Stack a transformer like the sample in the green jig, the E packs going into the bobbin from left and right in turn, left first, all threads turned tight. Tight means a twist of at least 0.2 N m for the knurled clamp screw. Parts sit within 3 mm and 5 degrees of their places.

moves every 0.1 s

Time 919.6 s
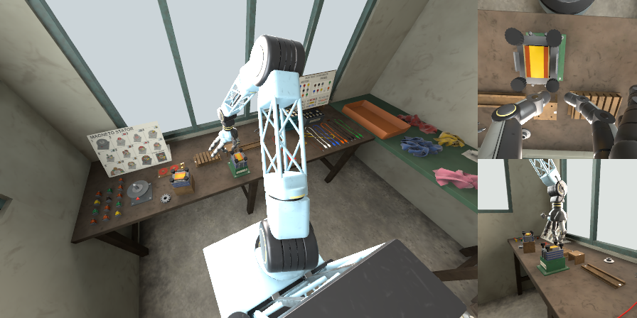C549 R490691434500600500407500464026t500474675i530625657m500523678r470625657e530537365

R505499470
R501501472t500505499
R510501489t500507499
R523500507
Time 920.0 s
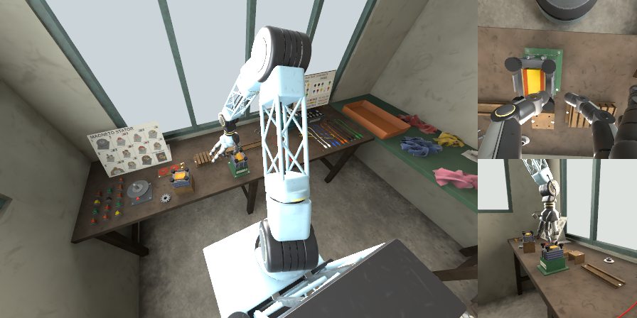C549 R493690425501600500407501463027t500473676i530625657m500523678r470625657e531533361

R518500522t500502500
R501501529
R494500529t500499500
R498500527m500493499
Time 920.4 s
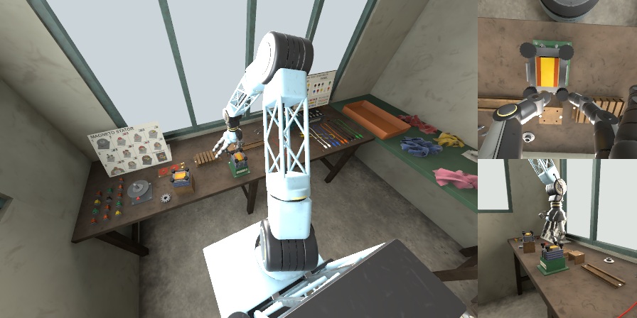C549 R497690435500600500407500463032t500475676i530625657m500530679r470625657e534537365

R490500511m500491498
R476500493m500491498
R481500478m500496499
R499500471m500500501
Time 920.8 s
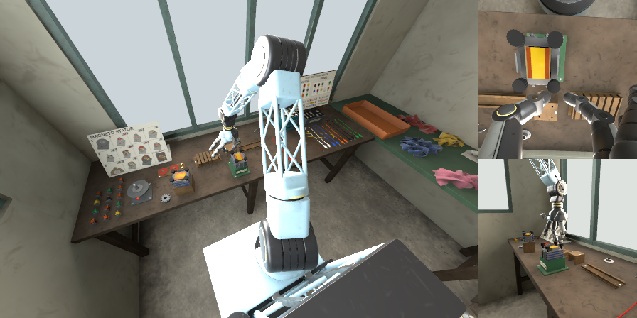C549 R491691434500600500407500464025t500474676i530625657m500521678r470625657e531537365

R506500470m500502501
R501501472t500505499
R509500490t500506499m500501500
R524500507t500506499
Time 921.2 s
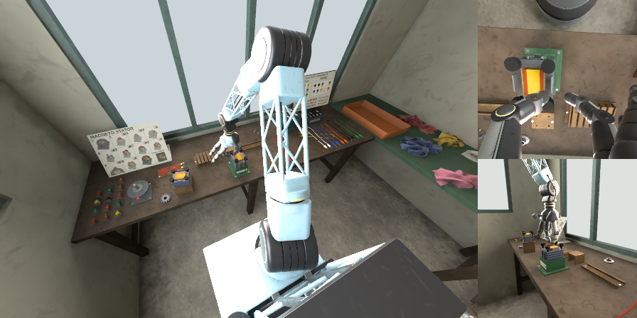C549 R493690426501600501407501463027t500473676i530625657m500523678r470625657e531533361

R519500522t500502500
R501500528
R494500529t500499500
R499501527m500493498
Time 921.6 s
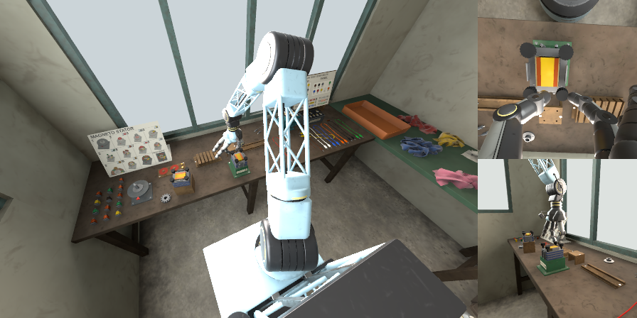C549 R497690435500600500407500463032t500475676i530625657m500530680r470625657e535537365

R490501511m500491498
R476500493m500490497
R481499478m500496499
R499499471m500501500
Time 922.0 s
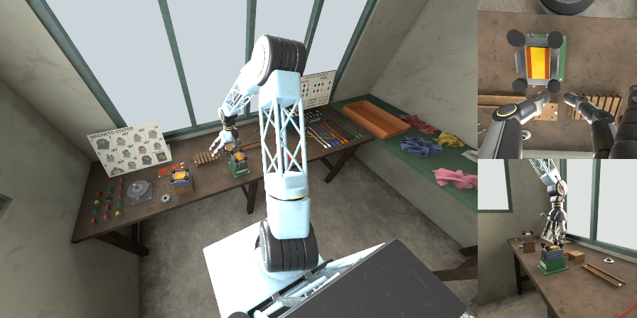C549 R491690434501600500407500464024t500474676i530625657m500521677r470625657e531537365

R506500471
R501501473t500505499
R509501489t500506499
R524501507t500506499
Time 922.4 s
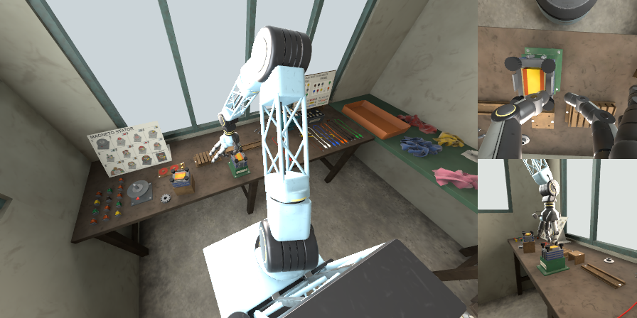C549 R493690426501600501407501463027t500473676i530625657m500523678r470625657e532533361

R519500522t500502499
R501500528
R494500529t500499500
R498501527m500493499
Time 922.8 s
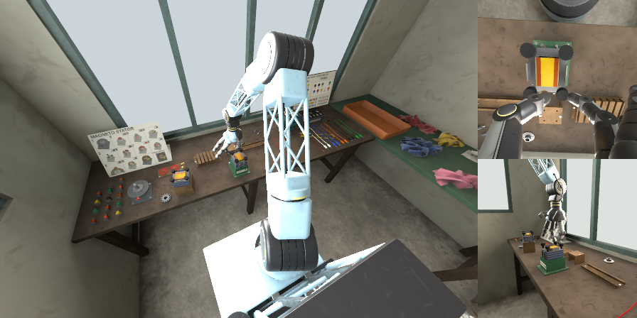C549 R497690435500600500407500463031t500476675i530625657m500530679r470625657e535537365

R490501511m500491499
R477500493m500491498
R481500478m500497499
R499500471m500501500
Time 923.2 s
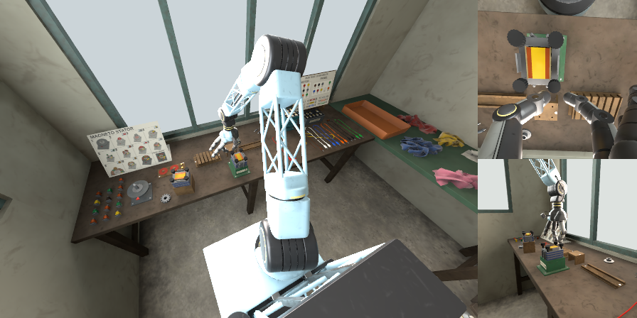C549 R491691434500600500407500464024t500474676i530625657m500521678r470625657e531537365

R505500471
R501501473
R510501489t500505499
R524500506t500506499
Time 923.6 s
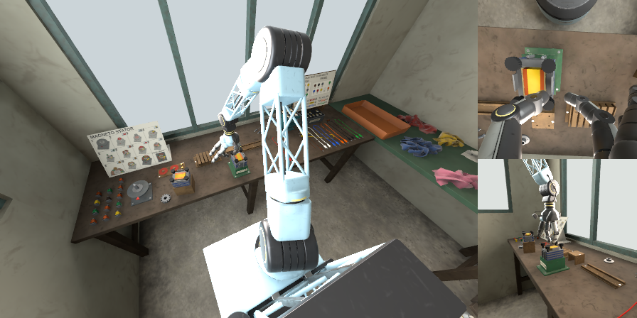C549 R493690426501600501407501464027t500473676i530625657m500523678r470625657e532533361

R518500521t500502500
R501500529e499513513
R494501529
R498501528m500494499
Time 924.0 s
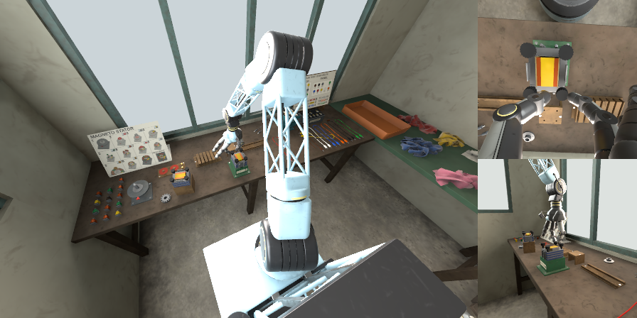C549 R497690435500600500407500463031t500475676i530625657m500530679r470625657e534536365

R491501511m500492498
R477500493m500492498
R482500478m500498500
R499500471
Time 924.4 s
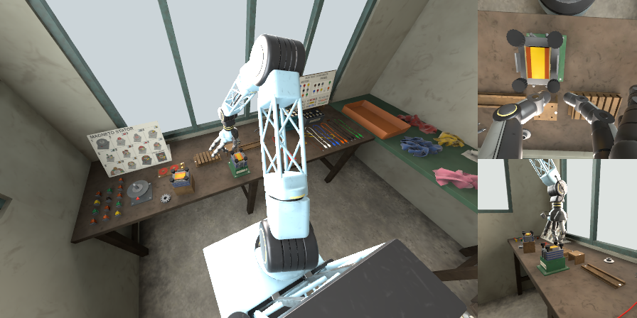C549 R491690435500600500407500464024t500474676i530625657m500522678r470625657e530537365

R506500470m500502501
R501501472t500504499m500501500
R509501489
R523500507t500505499
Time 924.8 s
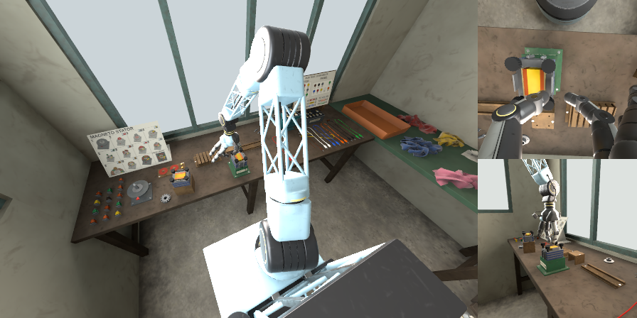C549 R493690426501600501407501464026t500474676i530625657m500523678r470625657e531532360

R519500521t500502499
R501500528
R495501529t500499500
R499502528
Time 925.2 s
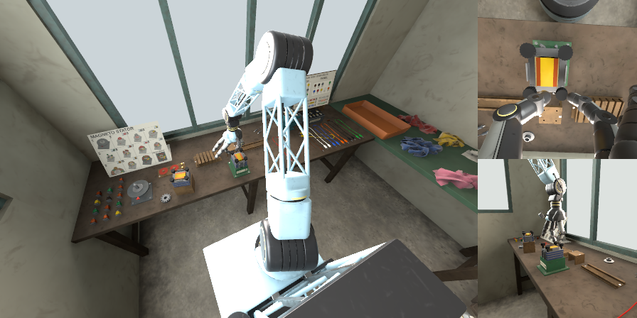C549 R496690435500600500407500463030t500476676i530625657m500529679r470625657e534536365

R491502512m500493498
R476500495m500492498
R477499491m500497499
Rm500500501
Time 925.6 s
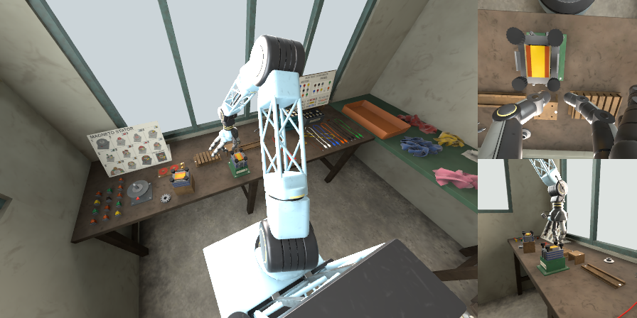C549 R490690436500600500407500464024t500475676i530625657m500522677r470625657e530538366

R501500500m500501501
hold
hold
hold
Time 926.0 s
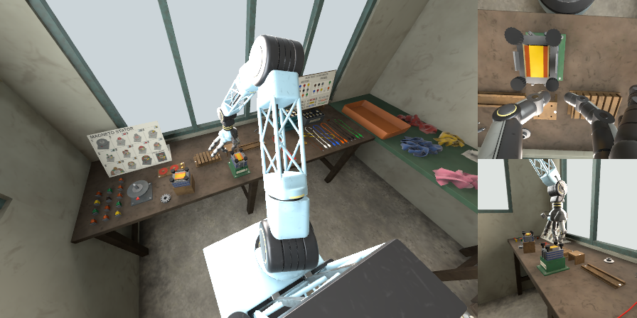C549 R490690436500600500407500464025t500475676i530625657m500523678r470625657e529538366

R506500487
R509500474
R505499470
R501501472t500504499
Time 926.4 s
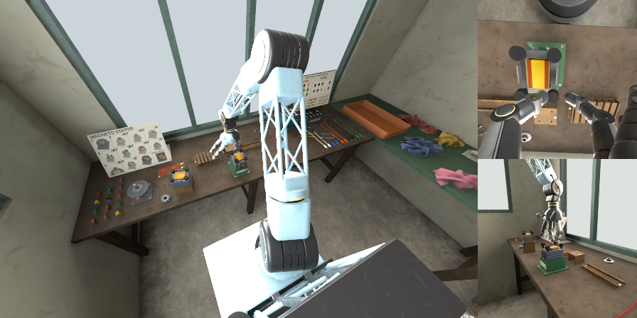C549 R492690429500600500407501464030t500470677i530625657m500523678r470625657e529534362

R510502490t500505499
R523501508t500505499
R518500522t500502500
R501500528t500501500
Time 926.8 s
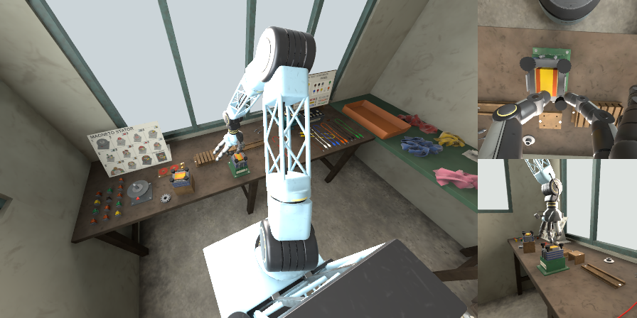C549 R497690429500600500407500464025t500475676i530625657m500524679r470625657e533534362

R495500529t500499500
R498500528m500494498
R490501512m500491498
R477500493m500492497
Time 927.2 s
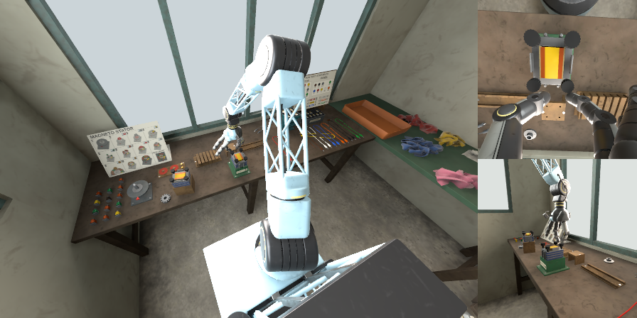C549 R495691438500600499407500464027t500475676i530625657m500524678r470625657e532538366

R482500478m500498499
R499499471m500501500
R506499471
R501502472
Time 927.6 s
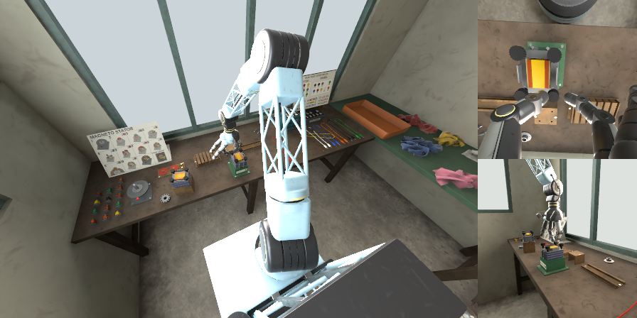C549 R492690429500600500407501463028t500471676i530625657m500523678r470625657e529534362

R510502489t500505499
R524501507
R519500522t500502500
R501500529
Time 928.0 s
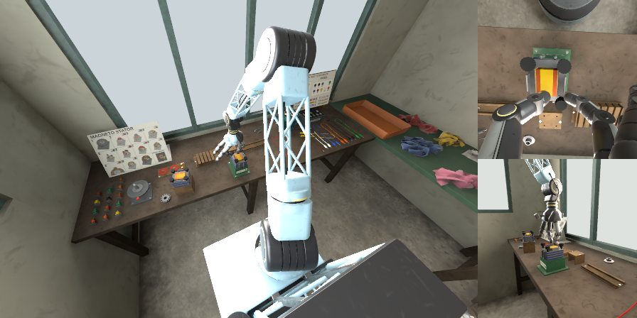C549 R497690430500600500407500464025t500475676i530625657m500523678r470625657e533534362

R494500529
R499501528t500498500m500496499
R495502513m500494499
R485500497501498500500m500494499
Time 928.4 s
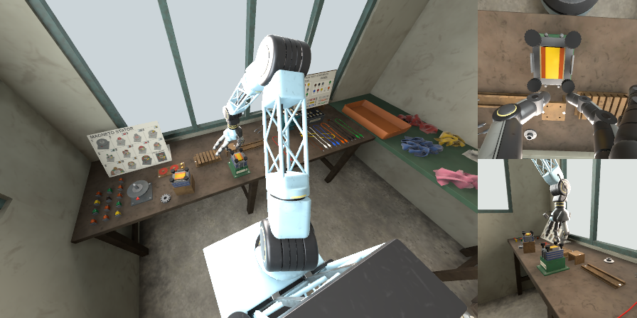C549 R496691438500600499407500464029t500474676i530625657m500526678r470625657e533539366

R488499484501486500500m500498500
R501500479500473500500
R506503485500467500500m500501500
R502505494500467500500
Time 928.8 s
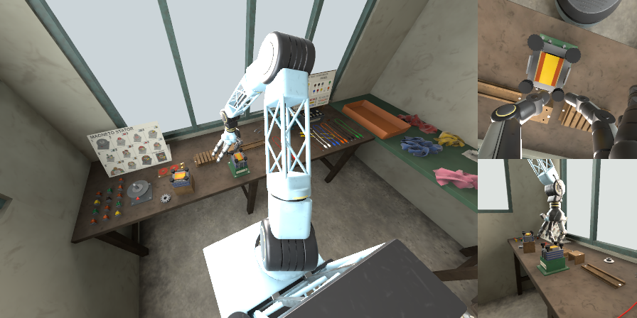C549 R494691432500600500423500436027t500473676i530625657m500524678r470625657e535537365

R499504499499468500500
R500501500499470500500t500502500m500498500
R501499500500481500500t500505500m500495500
R500500500
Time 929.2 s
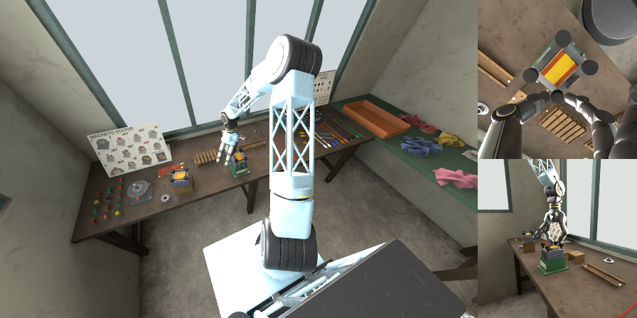C549 R494692432500600500453500412026t500474676i530625657m500523678r470625657e541539367

Rt500505500m500495500
Rt500504499i500499501m500494498r500499501
Rt500512495i500494505m500481492r500496504
Rt500520491i500493506m500468484r500494505
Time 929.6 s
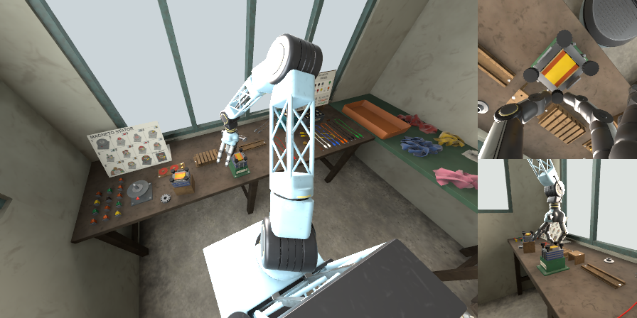C549 R494692432501600500455500411020t500477676i530624658m500520678r470624657e541539367

Rt500523490i500493506m500466483r500492506
Ri500492506m500465483r500492506
Ri500492506r500492506
Ri500492506m500466483r500492505
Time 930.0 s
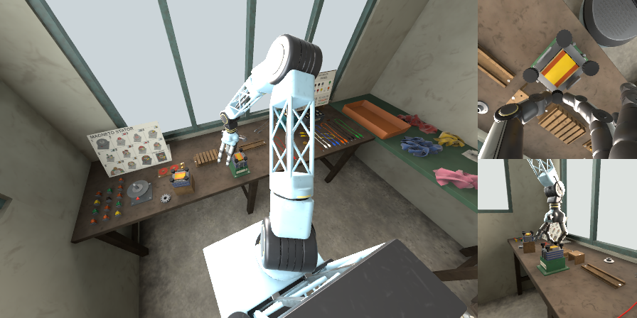C549 R494692432501600500455500411018t500478675i530614665m500519677r470615665e541539367

Ri500492505r500492505
R499498500i500492505r500492505
Ri500492505r500492504
Ri500492505r500492504
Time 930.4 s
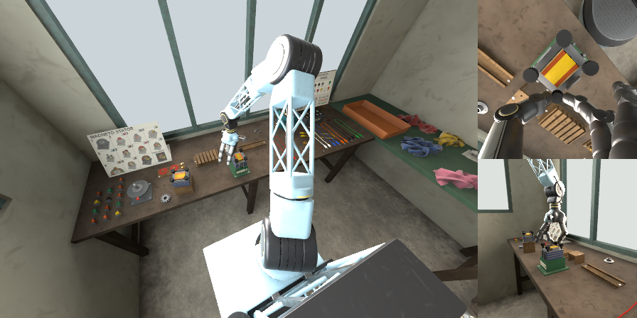C549 R494692432501600500455500411018t500478675i530605671m500519677r470605671e541539367

Ri500493504r500493504
Ri500496502
R500499500500507500500r500496503
R500499500500521500500i500499500r500495502
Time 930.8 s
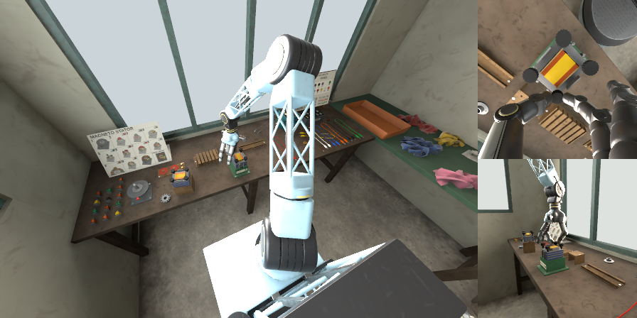C549 R494692432501600500451500413018t500478675i530599675m500519677r470598674e541539367

R500498500500531500500
R500498500501535500500i500498501
R500499500501535500500i500497501
R500498500500535500500
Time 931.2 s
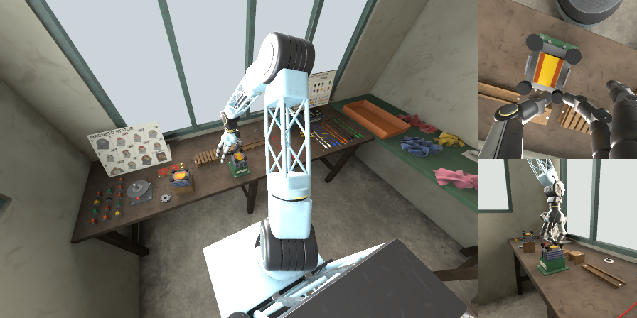C549 R494692432500600500417500445018t500478675i530597676m500519677r470594676e534537365

R500498500500535500500
R500498500500535500500
R500498500500535500500
R500498500500535499500
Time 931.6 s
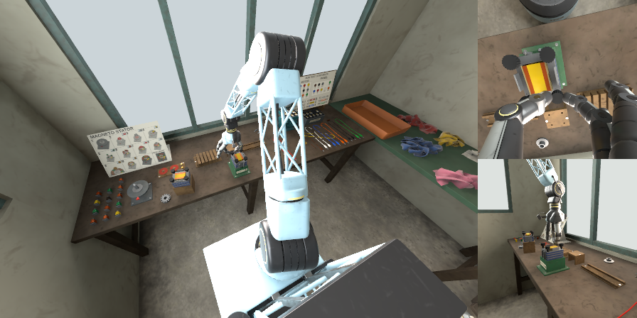C549 R494692432500600499400500493018t500478675i530595676m500519677r470594676e528536363

R500498500501535499500
R500498500501535500500
R500498500500535500500
R500498500500535500500
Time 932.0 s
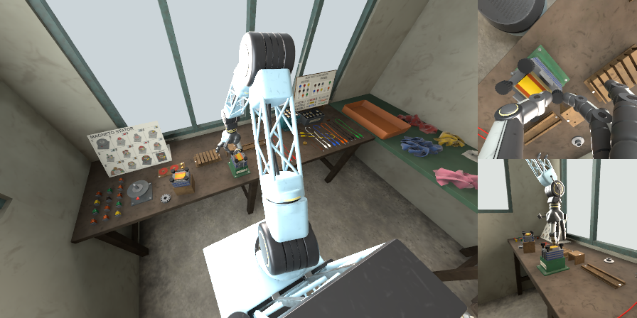C549 R494692432500600500410500543018t500478675i530595676m500519677r470594676e521535361

R500499499500536499500
R500499498500536499500
R499499498500486500500
hold
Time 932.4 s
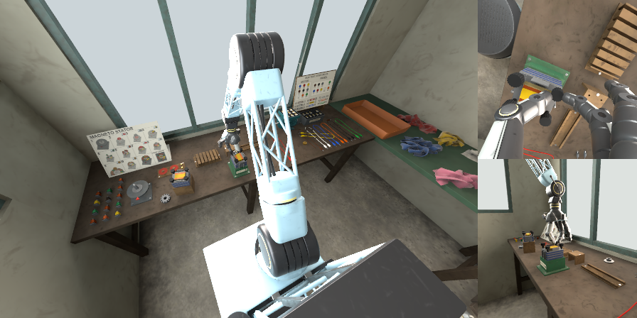C549 R495692433500600500427500568017t500478675i530595676m500519677r470594676e517535360

hold
hold
hold
R497499495499504500500
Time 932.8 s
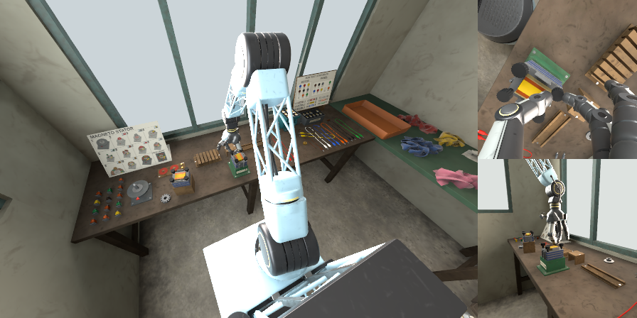C549 R494692433500600501417500556017t500479675i530595676m500519677r470594676e519535360

R496499494499508500500
R496499494499510500500
R496498494499510500500
R496499494499510500500
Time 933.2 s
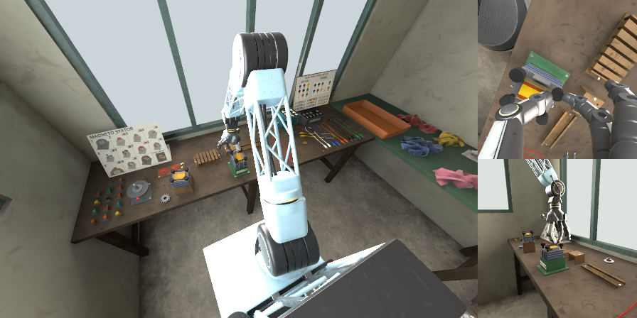C549 R494692432500600500426500567017t500479675i530595676m500519677r470594676e517534360

R496499494499509500500
R496498494499506500500
hold
hold
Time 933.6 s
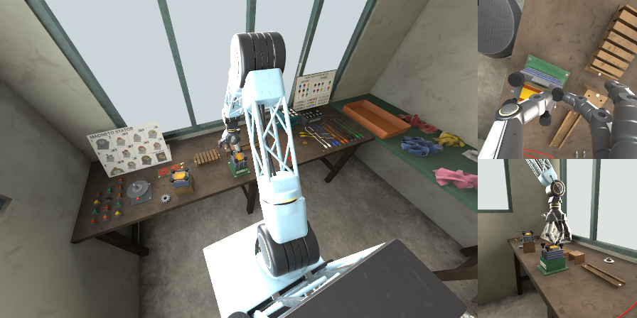C549 R494692432500600500433500574018t500479675i530595676m500519677r470594676e516534359

R500499499500500500500
hold
hold
hold
R500500500500500500500
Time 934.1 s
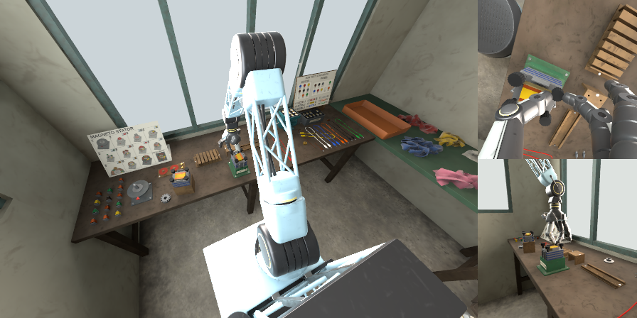C549 R495692433500600500433500574017t500479675i530595676m500519677r470594676e516535360

hold
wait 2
R500499499t500521491m500468484
R498499497t500510496m500484494
R496499495499500500500t500499500m500499500
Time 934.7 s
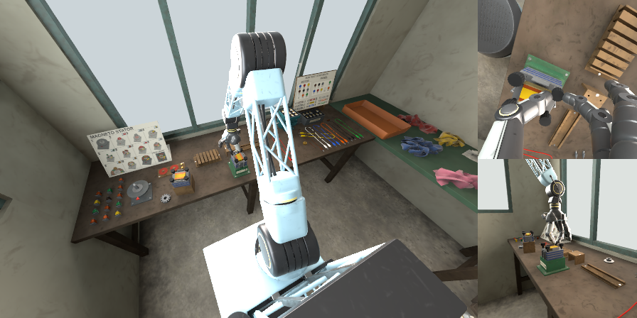C549 R495692432500600501432500574018t500478675i530595676m500520678r470594676e516534360

R496499495m500501500
R496499496t500499500
Rt500499500m500499499
Rt500498500i500504498m500500499r500504498
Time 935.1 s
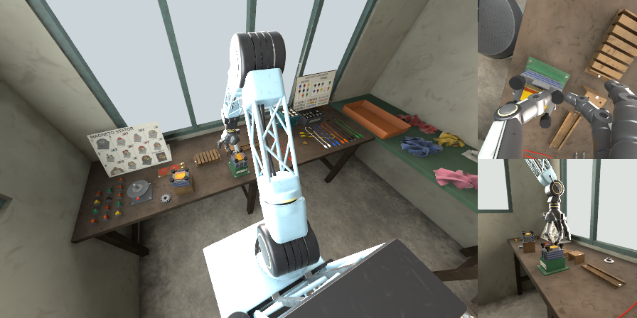C549 R493691431500600500432500574022t500477676i530595676m500522678r470594676e516534359

Rt500497500m500501500
R500500499500496500500m500501500
R499500498500479500500t500499500
R499499498500459500500
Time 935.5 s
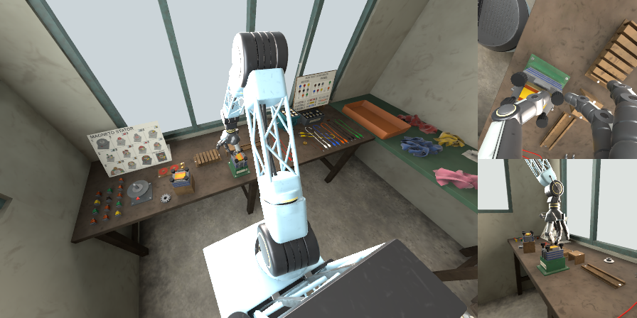C549 R493691431500600500424500565026t500474676i530598674m500523678r470598674e517534360

R500499499500449500500i500508496r500508496
R500499500500447501500t500499500i500517490m500501500r500513493
R500500500499448501500i500519488r500520488
R500500500500448500500i500515490r500516490
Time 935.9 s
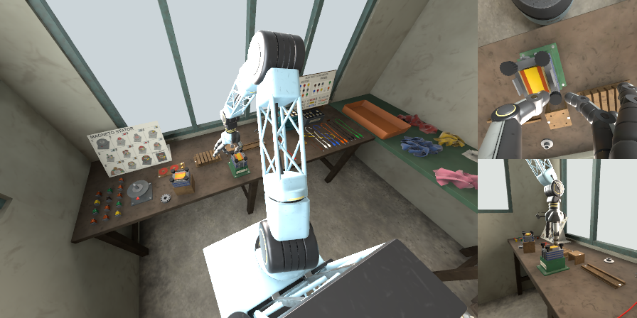C549 R493691431500600499401500485028t500473676i530615665m500524678r470613666e528535363

R499500501500447500500i500508494r500511492
R499500500500447501500
R499500501500448501500i500501499
R499500500500452501500t500501500i500505496m500499500r500505496
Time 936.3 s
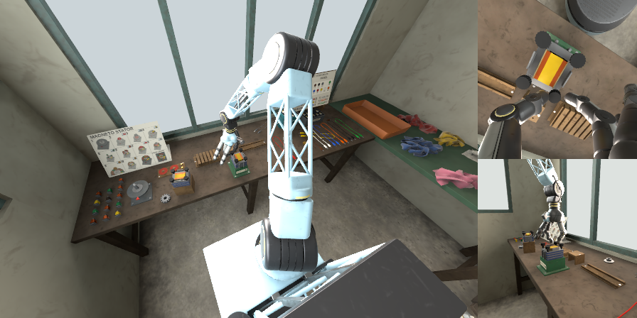C549 R493691431500600500440500420030t500471676i530620661m500524678r470620660e538537366

R498500500500469500500m500496500
R499500499t500501500
R499500499500499500500m500496500
R500500499m500496500
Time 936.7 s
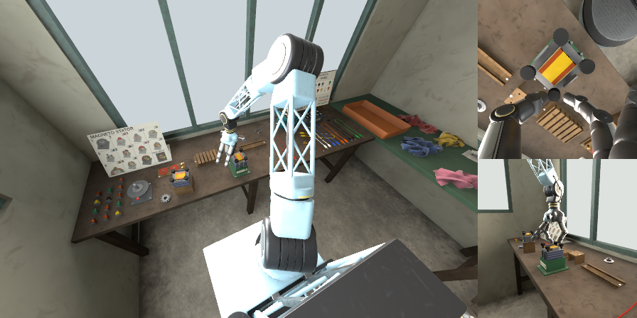C549 R493691431500600500456500410026t500471676i530625657m500520678r470625657e542539367

Rm500496500
Rm500496500
Rm500496500
Rm500496500
Rm500495500
Rt500505498m500495498r500499501
Rt500515495i500497503m500483492r500494505
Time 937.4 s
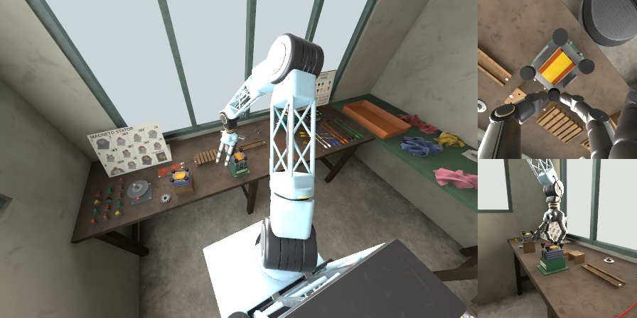C549 R493691431500600500455500411021t500471676i530625657m500514678r470624657e542539367

Rt500523491i500493506m500471484r500493506
Rt500526490i500491507m500467482r500492506
Ri500492506r500492506
Ri500492506r500492506
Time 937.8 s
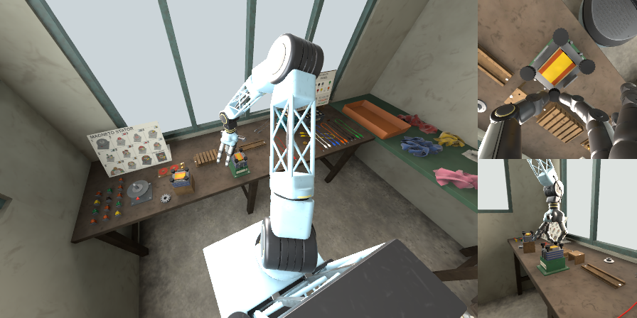C549 R493691431500600500455500410018t500473676i530616664m500513677r470616664e542539367

Ri500492505r500492505
R502500502500504500500i500492505r500492505
R504500504500508500500i500492505r500492505
R504500504500511500500i500492505m500467482r500492505
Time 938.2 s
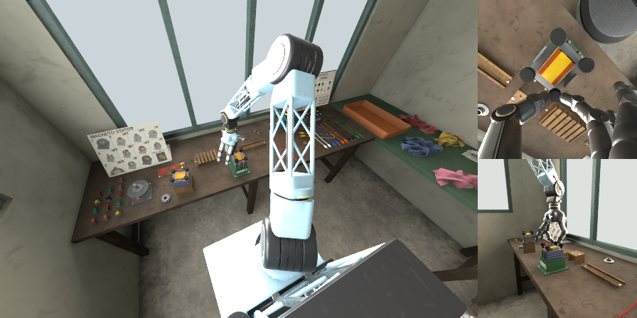C549 R493691431500600500451500413018t500474675i530607670m500515678r470607670e542539367

R504500503500512500500t500523491i500492505r500492505
R504500502500512500500t500522491i500493504m500465481r500492504
R504500502500512500500
hold
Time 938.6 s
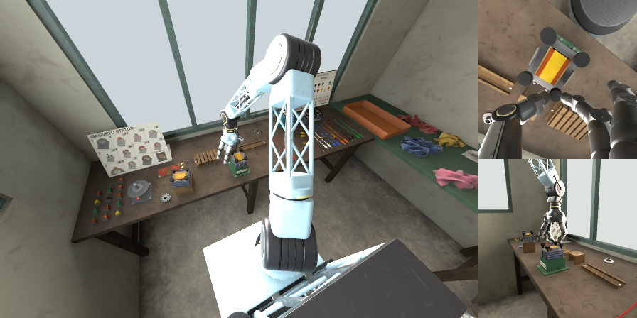C549 R493691432499600499437499423017t500475675i530599675m500516678r470597675e540538367

R505500501501504499500t500521492i500498501m500464480r500497501
R505500500
hold
R501500500500500500500
